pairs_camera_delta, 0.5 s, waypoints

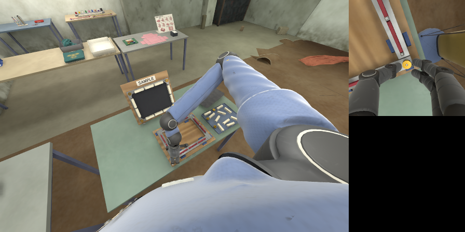R -2 276 803, -1 63 78, 10 77 -62, 24, tips 0 -24 177, 15 23 178, -15 22 178. Base. Camera 872, 0 -60 -80

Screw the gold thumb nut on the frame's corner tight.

position x=+0 y=+10 z=+12 rotation rx=-0.1 ry=+0.3 rz=-0.3 grip=-1 thumb thumb_x=+0 thumb_y=+0 thumb_z=+0 index index_x=+0 index_y=+0 index_z=+0 middle middle_x=+0 middle_y=+0 middle_z=+0 | base forward=+0 left=+0 turn_left=+0.0
